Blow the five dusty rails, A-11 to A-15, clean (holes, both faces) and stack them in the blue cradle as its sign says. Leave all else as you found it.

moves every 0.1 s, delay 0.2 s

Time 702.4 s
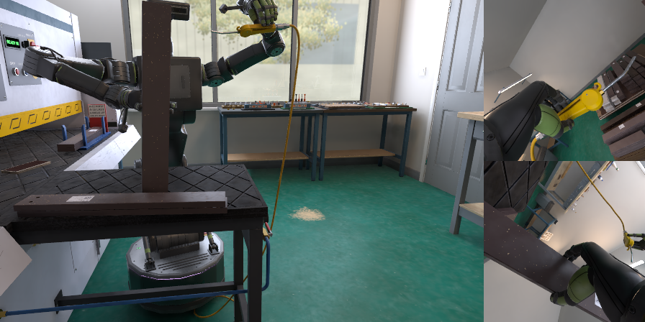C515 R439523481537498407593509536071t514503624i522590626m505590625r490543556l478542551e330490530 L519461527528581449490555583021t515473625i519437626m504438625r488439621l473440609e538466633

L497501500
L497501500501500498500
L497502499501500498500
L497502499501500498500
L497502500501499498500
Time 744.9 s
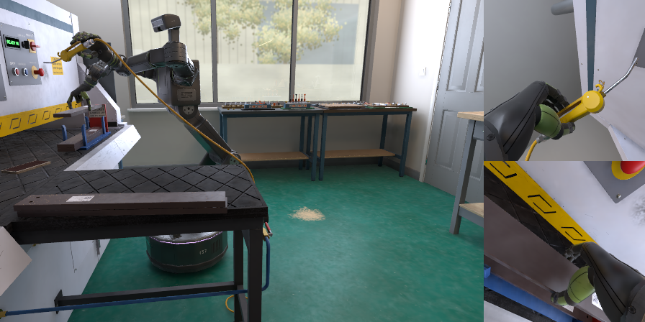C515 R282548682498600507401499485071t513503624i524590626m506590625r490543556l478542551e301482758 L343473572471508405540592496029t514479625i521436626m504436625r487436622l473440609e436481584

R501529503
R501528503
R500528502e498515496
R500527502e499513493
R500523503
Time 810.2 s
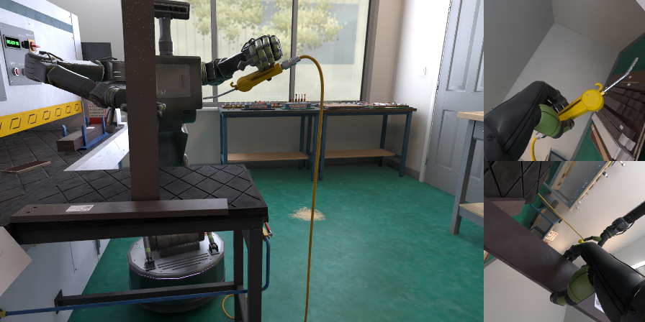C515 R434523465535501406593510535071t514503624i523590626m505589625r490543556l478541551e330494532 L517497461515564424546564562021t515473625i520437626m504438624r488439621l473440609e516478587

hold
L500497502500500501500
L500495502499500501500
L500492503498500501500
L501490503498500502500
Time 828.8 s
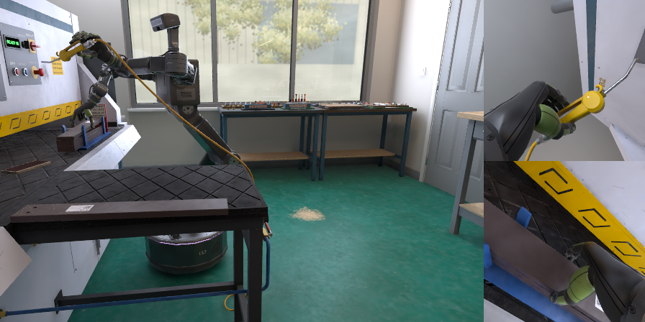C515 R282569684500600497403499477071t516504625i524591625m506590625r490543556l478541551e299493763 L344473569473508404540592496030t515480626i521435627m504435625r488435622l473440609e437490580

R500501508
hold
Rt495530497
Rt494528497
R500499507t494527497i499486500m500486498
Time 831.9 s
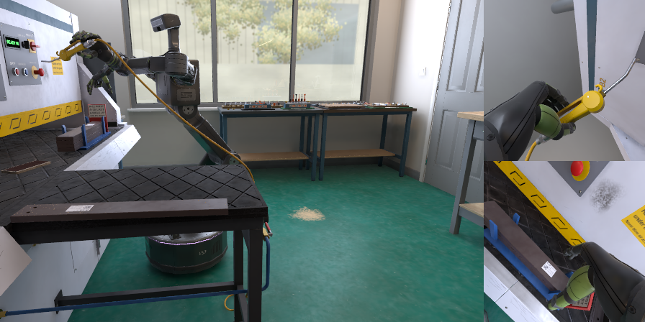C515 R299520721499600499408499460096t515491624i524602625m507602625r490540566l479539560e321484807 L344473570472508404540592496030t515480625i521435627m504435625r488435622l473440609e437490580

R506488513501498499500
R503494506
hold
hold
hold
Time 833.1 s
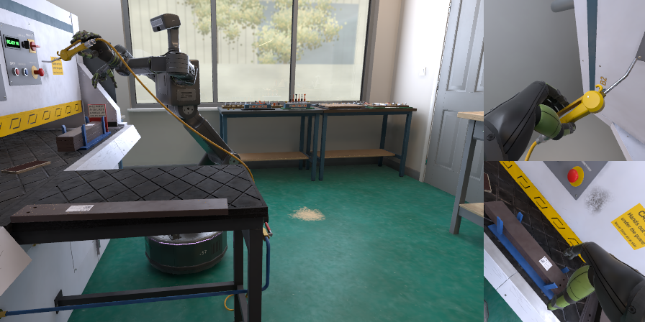C515 R301515723500600500411500454096t515491624i524602625m507602625r490540566l479539560e321486807 L347472567475508403540592497030t515480625i521435627m504435625r488435622l473440609e440490579

B515506541
B517507547
B519507552
B521508558
B523509563
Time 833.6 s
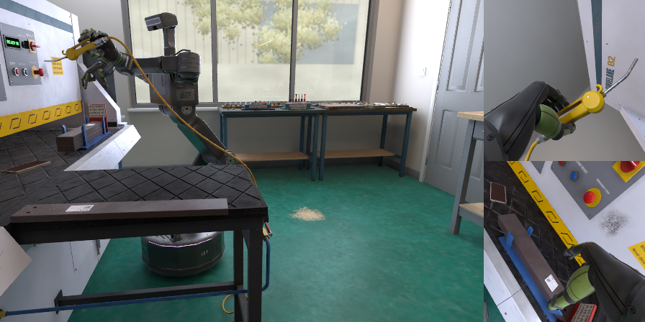C515 R295515700500600500419500442096t515491624i524602625m507602625r490540566l479539560e301486784 L364473552490508401540592503030t515480625i521435627m504435625r488435622l473440609e455490578

B525510568
B526510572
B527511576
B529511579
B530512581
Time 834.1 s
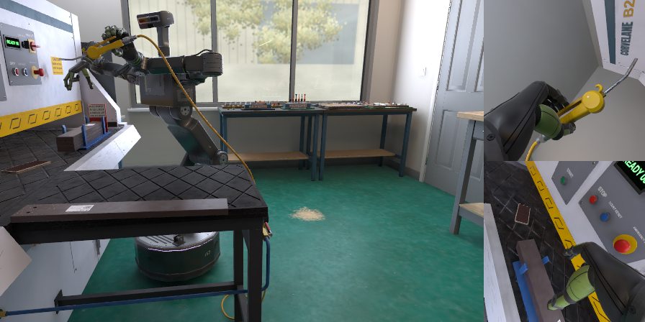C515 R294515659500600500436500423096t515491624i524602625m507602625r490540566l479539560e278486741 L397473533515508401538592513030t515480625i521435627m504435625r488435622l473440609e480490581

B530512583
B530513584
B531513585
B531513585
B531512585
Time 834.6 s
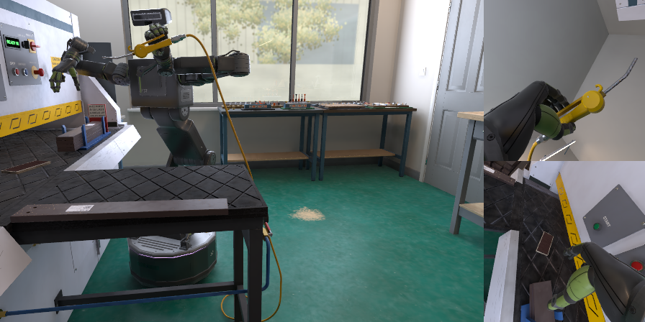C515 R306515610500600500463500407096t515491624i524602625m507602625r490540566l479539560e266486683 L443473522544508411532592524030t515480625i521435627m504435625r488435622l473440609e507490593

B530512584
B530512582
B529512578
B528511576
B526511574
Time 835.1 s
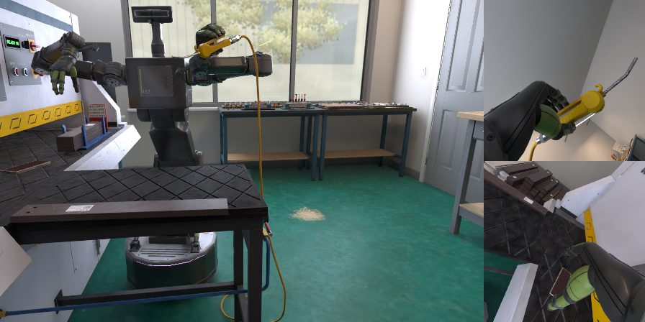C515 R333515567500600500493500400096t515491624i524602625m507602625r490540566l479539560e272486624 L491473525570508429523592533030t515480625i521435627m504435625r488435622l473440609e530490613

B525510569
B523509564
B521508559
B520507554
B518506548
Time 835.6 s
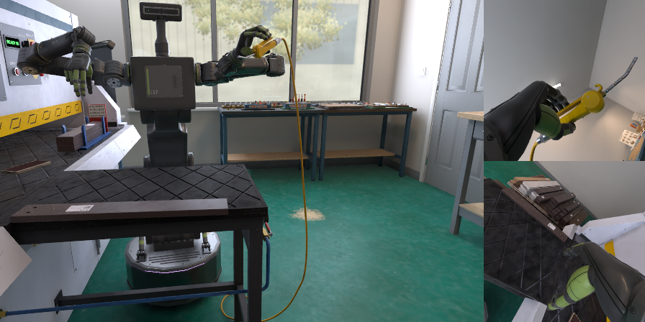C515 R365515539500600500519500402096t515491624i524602625m507602625r490540566l479539560e291486580 L529473540586508449514592538030t515480625i521435627m504435625r488435622l473440609e543490634

B515506542
B513505536
B511504529
B509503522
B506502515
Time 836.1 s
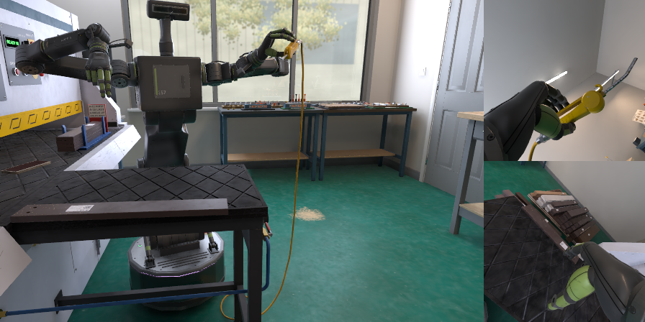C515 R389515526500600500535500406096t515491624i524602625m507602625r490540566l479539560e307486556 L549473553593508464507592539030t515480625i521435627m504435625r488435622l473440609e548490647

B503501508
hold
hold
hold
hold
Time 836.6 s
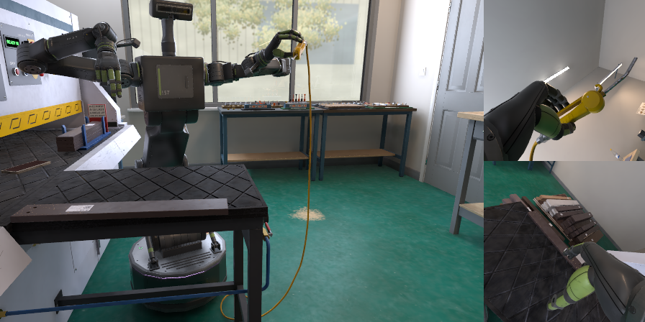C515 R395515523500600500539500408096t515491624i524602625m507602625r490540566l479539560e311486551 L554473557594508467506592540030t515480625i521435627m504435625r488435622l473440609e548490650

hold
hold
hold
hold
hold
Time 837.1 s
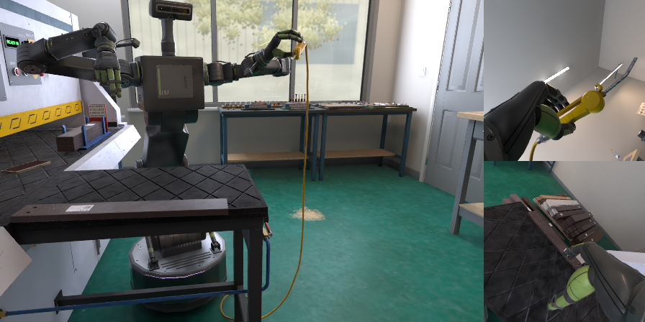C515 R394515523500600500538500408096t515491624i524602625m507602625r490540566l479539560e311486551 L554473557594508467506592540030t515480625i521435627m504435625r488435622l473440609e548490650

hold
hold
hold
hold
hold
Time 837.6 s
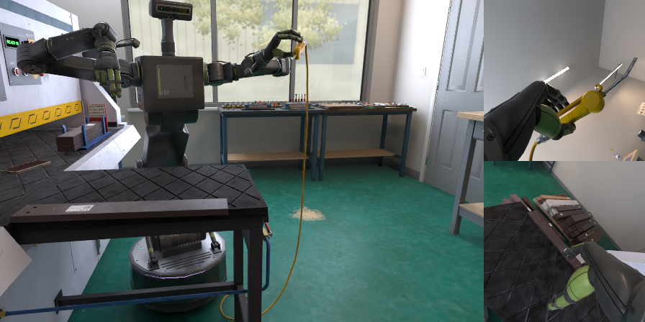C515 R394515523500600500538500408096t515491624i524602625m507602625r490540566l479539560e311486551 L554473557594508467506592540030t515480625i521435627m504435625r488435622l473440609e548490650

hold
hold
hold
hold
hold
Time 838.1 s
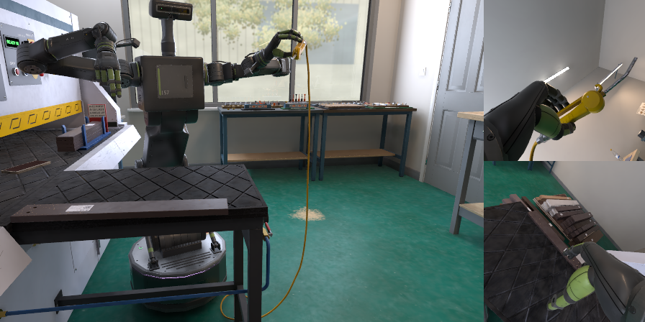C515 R394515523500600500538500408096t515491624i524602625m507602625r490540566l479539560e311486551 L554473557594508467506592540030t515480625i521435627m504435625r488435622l473440609e548490650

hold
hold
hold
hold
hold
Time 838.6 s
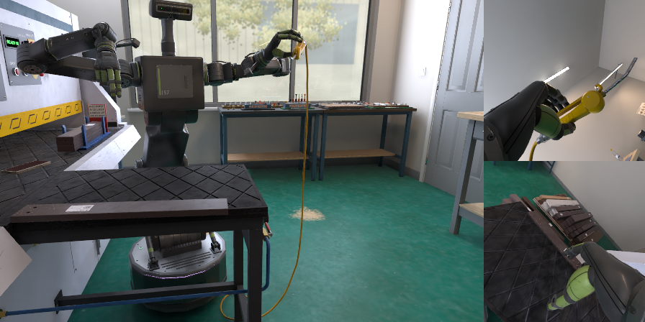C515 R394515523500600500538500408096t515491624i524602625m507602625r490540566l479539560e311486551 L554473557594508467506592540030t515480625i521435627m504435625r488435622l473440609e548490650

hold
hold
hold
hold
hold
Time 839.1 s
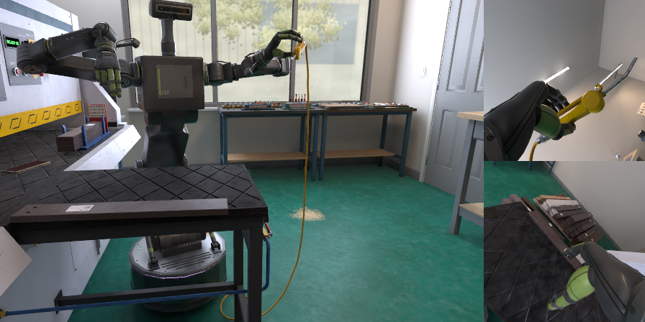C515 R394515523500600500538500408096t515491624i524602625m507602625r490540566l479539560e311486551 L554473557594508467506592540030t515480625i521435627m504435625r488435622l473440609e548490650

hold
hold
R501502497
R503507491500501500500
R506514482500502500500
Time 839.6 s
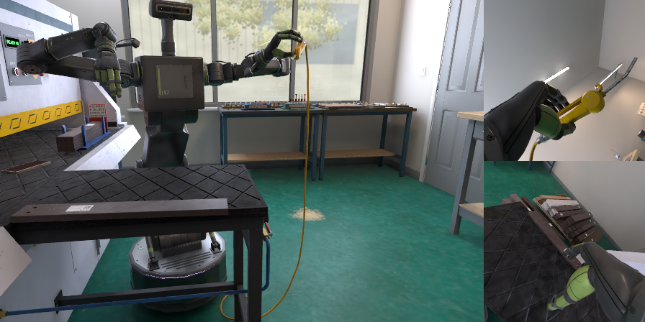C515 R395515523500600500538500408096t515491624i524602625m507602625r490540566l479539560e311486551 L554473557594508467506592540030t515480625i521435627m504435625r488435622l473440609e548490650

R509520474500503500500
R512525467500504500500
R514528463499505500500
R515530461499505499500
R514530461499505499500e522497482
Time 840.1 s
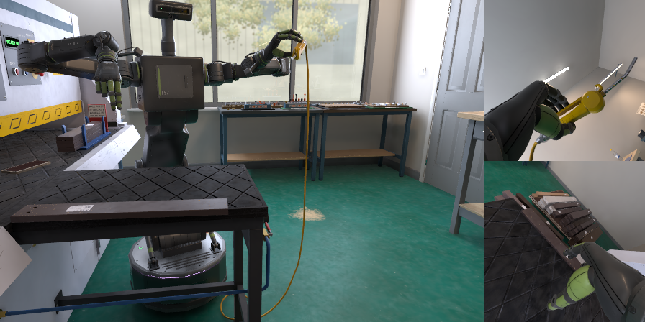C515 R400527508499600501533501406096t515491624i524602625m507602625r490540566l479539560e317486545 L554473557594508467506592540030t515480625i521435627m504435625r488435622l473440609e548490650

R514530461499505500500e523498481
R514529460499505500500e526500480
R515530460499505499500e526502481
R515529460499505499500
R514530460499505500500
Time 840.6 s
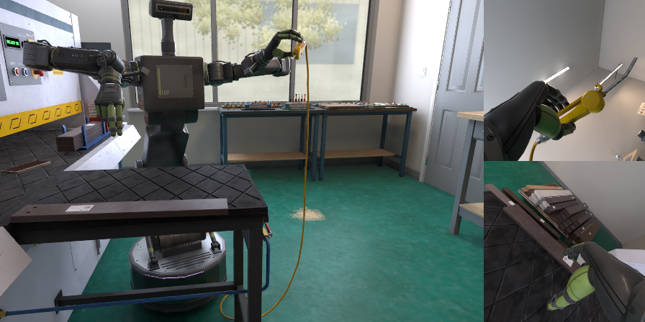C515 R408543486500600501524501403096t515491624i524602625m507602625r490540566l479539560e329485534 L554473557594508467506592540030t515480625i521435627m504435625r488435622l473440609e548490650

R514529461499505499500
R515529461499505499500
R515529460499505499500e539510484
R515529460499505500500e541512486
R515528461499505500500
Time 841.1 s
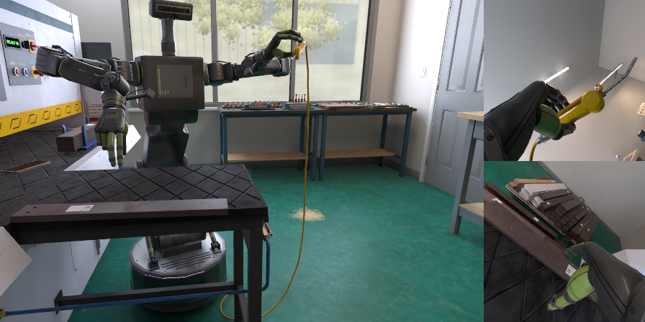C515 R416560464500600501516501401096t515491624i524602625m507602625r490540566l479539560e347491525 L554473557594508467506592540030t515480625i521435627m504435625r488435622l473440609e548490650

R514525465499504499500
R511522469499504499500
R507515478 Lt501486498
R505508487499502499500
R502502494
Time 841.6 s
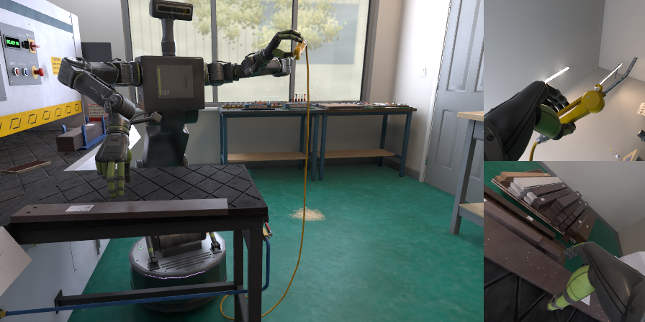C515 R423574447500600501509501400096t515491624i524602625m507602625r490540566l479539560e366501521 L554473557594508467506592540030t515480625i521435627m504435625r488435622l473440609e548490650

hold
hold
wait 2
R499502501
R499506501
R499513502
